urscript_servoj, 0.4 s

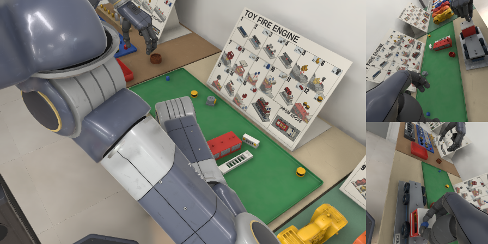R joints 69 59 -125 125 40 -46 11, 299 -69 123, -2 2 -100, 50 86 1, 2, tips 15 35 124, 16 58 125, 6 45 62, -10 42 56, -22 42 51. L joints 39 29 -11 94 47 -114 -68, 439 292 192, 0 0 -100, -47 88 0, 64, tips 15 -7 124, 23 -86 125, 6 -86 125, -10 -40 66, -21 -39 59. Torso joints 693. Base. Camera -5 -564 748, 43 59 -68, 81 -58 1
servoj([1.2089, 1.0317, -2.1828, 2.1754, 0.6899, -0.8081, 0.1938]) # right
rq_move(251) # right
set_thumb([0.015, 0.035, 0.124]) # right
set_index([0.016, 0.058, 0.125]) # right
set_middle([0.006, 0.045, 0.062]) # right
set_ring([-0.010, 0.042, 0.056]) # right
set_little([-0.022, 0.042, 0.051]) # right
servoj([0.6783, 0.5065, -0.1853, 1.6417, 0.8266, -1.9917, -1.1816]) # left
rq_move(86) # left
set_thumb([0.015, -0.007, 0.124]) # left
set_index([0.023, -0.086, 0.125]) # left
set_middle([0.006, -0.086, 0.125]) # left
set_ring([-0.010, -0.040, 0.066]) # left
set_little([-0.021, -0.039, 0.059]) # left
set_torso([0.693])
set_base([0.000, 0.000, 0.0000])

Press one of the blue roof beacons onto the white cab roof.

servoj([1.2053, 1.0372, -2.1723, 2.1845, 0.6984, -0.8189, 0.1973]) # right
rq_move(234) # right
set_thumb([0.015, 0.030, 0.124]) # right
set_index([0.016, 0.063, 0.125]) # right
set_ring([-0.011, 0.042, 0.056]) # right
set_little([-0.021, 0.041, 0.051]) # right
servoj([0.6737, 0.5066, -0.1872, 1.6239, 0.8181, -1.9716, -1.1846]) # left
rq_move(92) # left
set_thumb([0.015, -0.012, 0.124]) # left
set_index([0.023, -0.082, 0.125]) # left
set_middle([0.006, -0.082, 0.125]) # left
set_ring([-0.010, -0.040, 0.065]) # left
